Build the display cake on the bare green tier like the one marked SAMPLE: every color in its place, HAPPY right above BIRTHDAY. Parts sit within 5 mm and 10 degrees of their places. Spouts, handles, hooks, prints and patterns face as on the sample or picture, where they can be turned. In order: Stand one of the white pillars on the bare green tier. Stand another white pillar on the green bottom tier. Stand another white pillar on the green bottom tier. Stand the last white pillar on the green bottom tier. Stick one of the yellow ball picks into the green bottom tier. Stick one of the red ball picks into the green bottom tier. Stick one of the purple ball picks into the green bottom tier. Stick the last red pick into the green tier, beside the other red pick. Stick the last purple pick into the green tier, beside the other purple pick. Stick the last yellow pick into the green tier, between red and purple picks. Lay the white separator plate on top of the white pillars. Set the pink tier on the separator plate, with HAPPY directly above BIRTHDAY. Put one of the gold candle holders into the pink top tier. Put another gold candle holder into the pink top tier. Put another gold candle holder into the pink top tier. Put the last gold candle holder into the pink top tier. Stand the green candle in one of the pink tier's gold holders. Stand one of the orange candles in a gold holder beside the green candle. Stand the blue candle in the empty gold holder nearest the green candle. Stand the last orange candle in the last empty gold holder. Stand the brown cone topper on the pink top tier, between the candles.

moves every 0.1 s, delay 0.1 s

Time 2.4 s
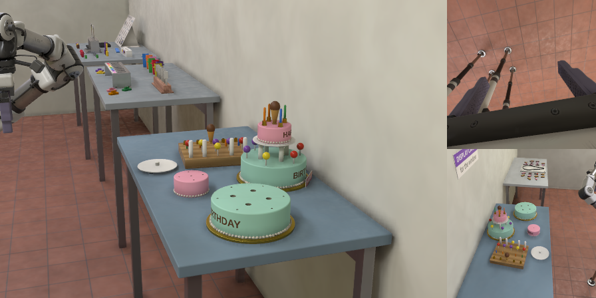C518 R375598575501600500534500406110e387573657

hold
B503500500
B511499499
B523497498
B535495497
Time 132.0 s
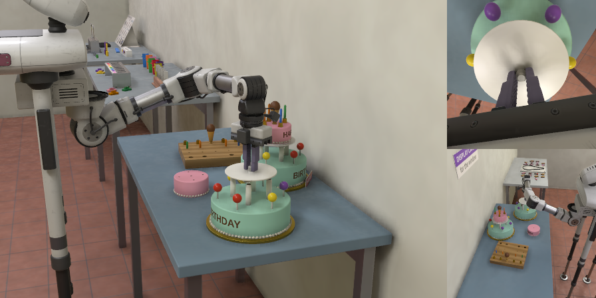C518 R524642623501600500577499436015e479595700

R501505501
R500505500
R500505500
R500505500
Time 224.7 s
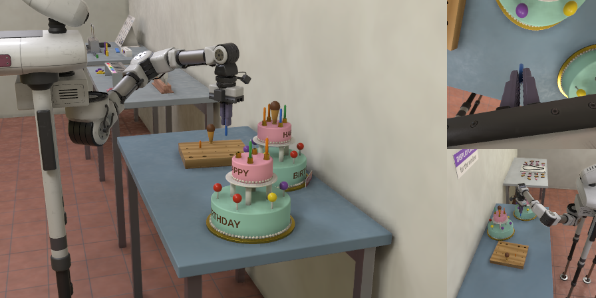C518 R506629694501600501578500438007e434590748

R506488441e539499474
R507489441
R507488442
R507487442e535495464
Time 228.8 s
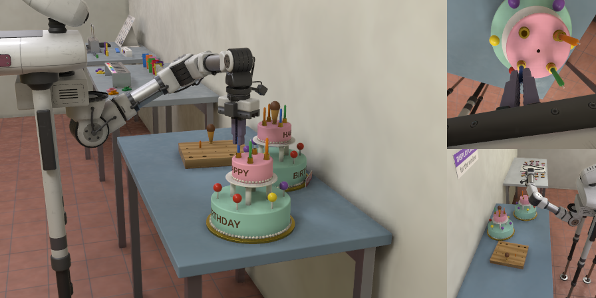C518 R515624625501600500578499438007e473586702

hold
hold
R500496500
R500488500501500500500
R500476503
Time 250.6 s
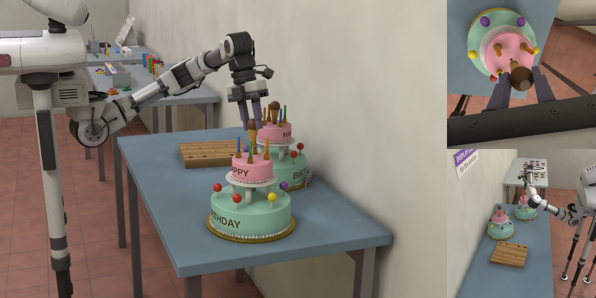C518 R526613623519597483572474436033e474589706

R499504500
R500504500
R500505500
R500506500
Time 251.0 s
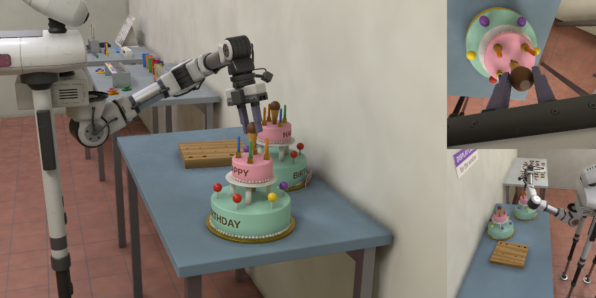C518 R526615622520596482572473436033e474590707

R500509500
R500513500
R500516500
R500517500
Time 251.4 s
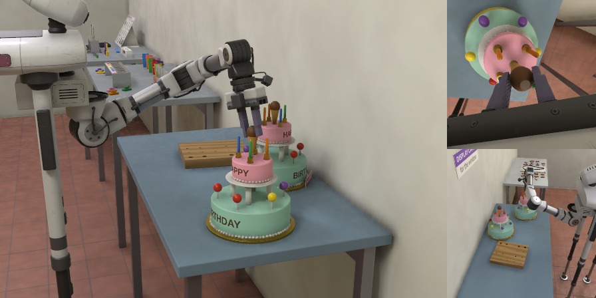C518 R526618622521596482572473436033e474592708

R500513500
hold
hold
R501504500501500501517
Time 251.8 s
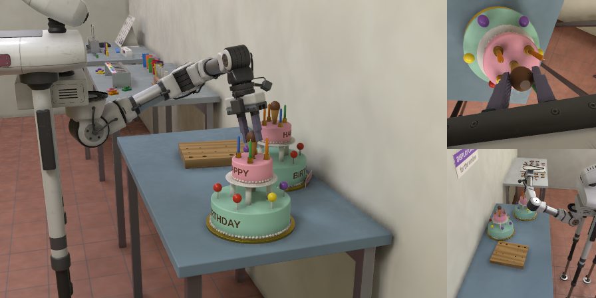C518 R526621622521596482572472436033e474593709

R501502500
hold
R500501500500500501500
hold
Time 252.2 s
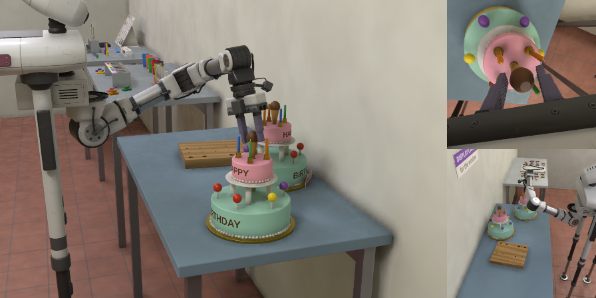C518 R526622623520596483572473436050e474593708

hold
R500499500
R500497500
R500489500
R499480499
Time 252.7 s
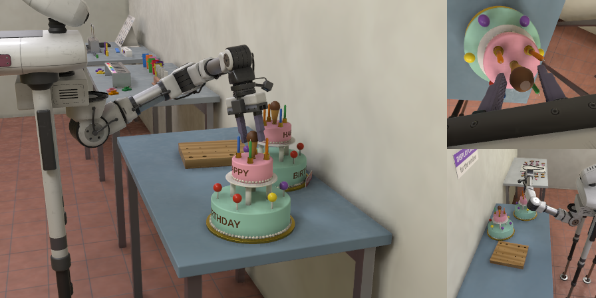C518 R526621623520596483572474436050e474593708

R496470496
R491465491
R481472479
R472483468
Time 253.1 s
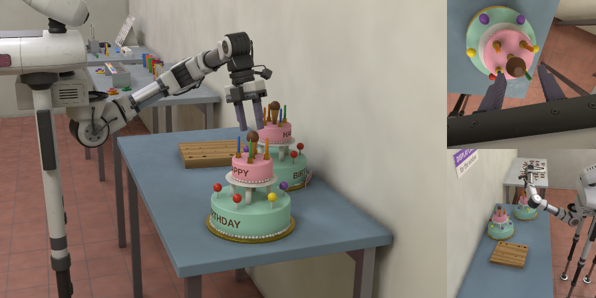C518 R524611621520596483572474436050e473588705

R467494463e508501477
R468498465e510506478
R474501472
R481500480
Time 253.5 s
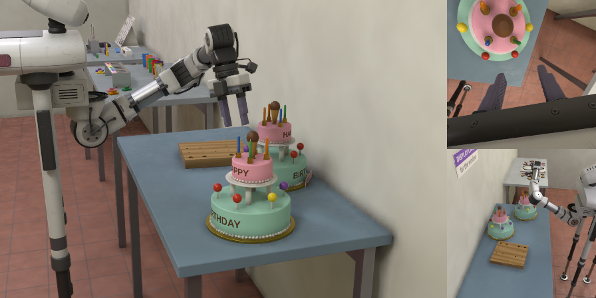C518 R512606608520596483572473436050e476586696

R489500489
hold
hold
R500500500
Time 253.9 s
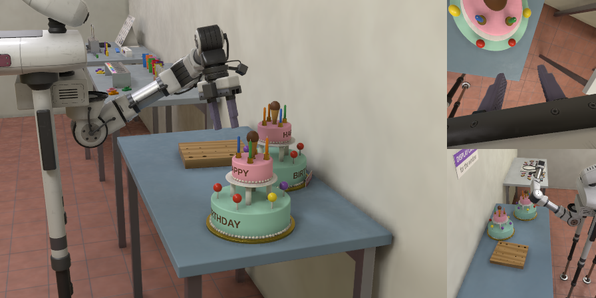C518 R507606602520596483572473436050e476585692

hold
hold
hold
hold
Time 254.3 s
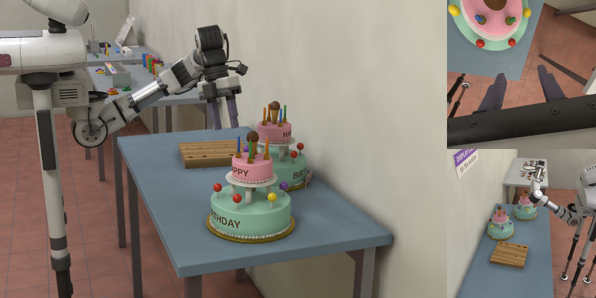C518 R507606602520596483572474436050e476585692

hold
hold
hold
hold
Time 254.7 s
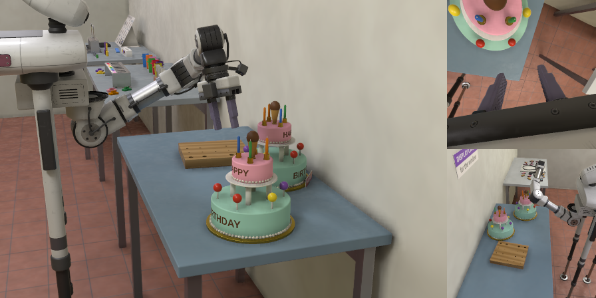C518 R507606602520596483572473436050e476585692

done
